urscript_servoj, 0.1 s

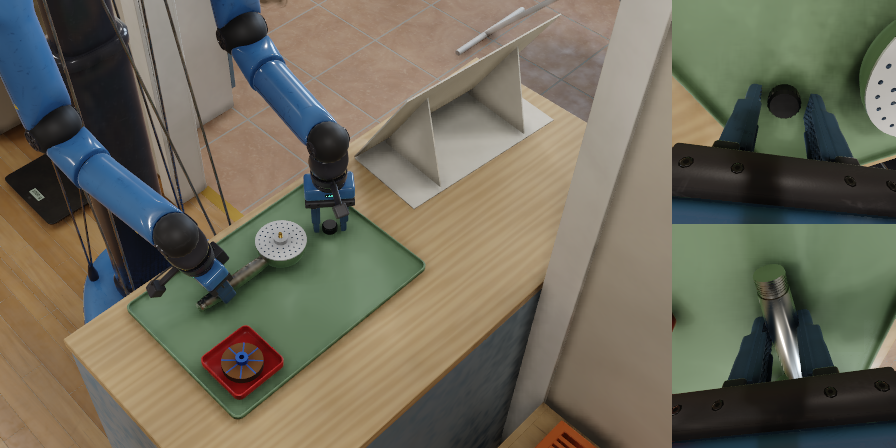R joints -5 2 86 18 -87 -87, 446 -119 24, 0 30 -95, -100 -1 0, 27. L joints -11 7 82 0 -89 152, 467 140 23, -1 0 -100, -64 -77 0, 42. Torso joints 831. Base. Camera 1335 -650 1379, -48 44 -76, 69 73 -1
servoj([-0.0789, 0.0389, 1.4994, 0.3082, -1.5149, -1.5114]) # right
rq_move(181) # right
servoj([-0.1927, 0.1149, 1.4370, -0.0009, -1.5572, 2.6460]) # left
rq_move(140) # left
set_torso([0.831])
set_base([0.000, 0.000, 0.0000])

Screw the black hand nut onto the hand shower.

servoj([-0.0768, 0.0390, 1.4969, 0.3129, -1.5120, -1.5139]) # right
rq_move(254) # right
servoj([-0.1920, 0.1148, 1.4211, -0.0009, -1.5392, 2.6454]) # left
set_base([0.000, 0.000, 0.0004])
